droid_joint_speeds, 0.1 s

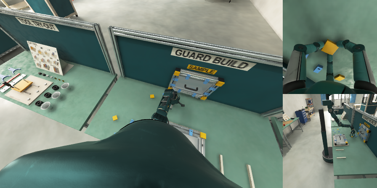R joints 14 27 58 -34 -60 -120, 542 -166 15, 0 0 -100, -46 89 0, 41, tips 0 -27 151, 26 15 152, -25 15 152. Torso joints 811. Base. Camera 97 15 842, 52 12 -85, 22 -97 0

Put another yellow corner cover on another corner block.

[0.00, 0.00, 0.00, 0.00, 0.00, 0.00, 0.83, 0.000, -0.001, 0.011, 0.000, 0.000, 0.000, 0.000, 0.000, 0.000, 0.000, 0.000, 0.000, 0.00]
